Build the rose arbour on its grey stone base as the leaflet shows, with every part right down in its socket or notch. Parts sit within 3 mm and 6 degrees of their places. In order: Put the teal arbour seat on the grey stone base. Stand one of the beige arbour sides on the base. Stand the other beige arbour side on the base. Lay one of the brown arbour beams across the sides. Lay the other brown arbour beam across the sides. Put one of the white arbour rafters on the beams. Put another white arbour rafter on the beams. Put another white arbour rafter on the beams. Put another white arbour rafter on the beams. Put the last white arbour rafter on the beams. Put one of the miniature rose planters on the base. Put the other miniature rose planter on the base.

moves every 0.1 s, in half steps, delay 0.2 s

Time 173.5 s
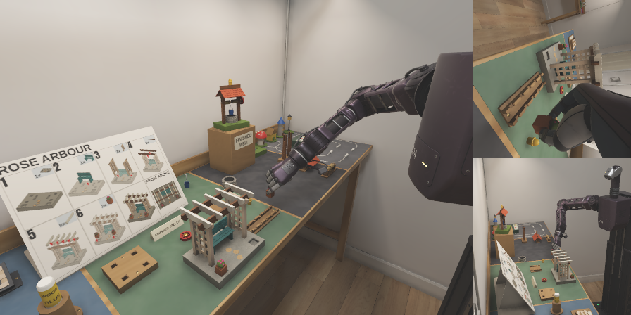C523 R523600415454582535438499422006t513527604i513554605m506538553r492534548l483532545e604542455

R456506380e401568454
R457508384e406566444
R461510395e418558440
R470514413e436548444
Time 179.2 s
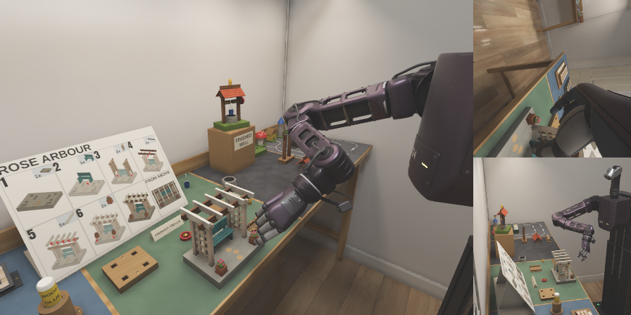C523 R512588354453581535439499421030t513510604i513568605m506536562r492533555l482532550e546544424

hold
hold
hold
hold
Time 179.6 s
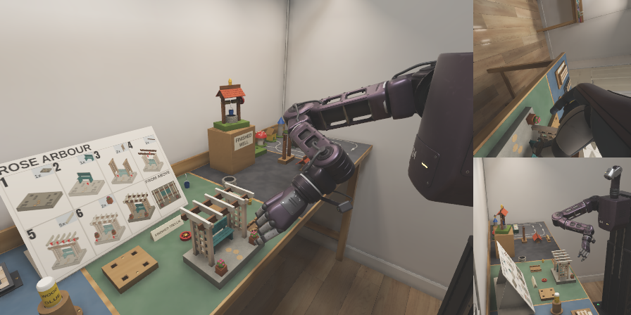C523 R512588354453581535439499421030t513510604i513568605m506536562r492533555l482532550e546544424

done
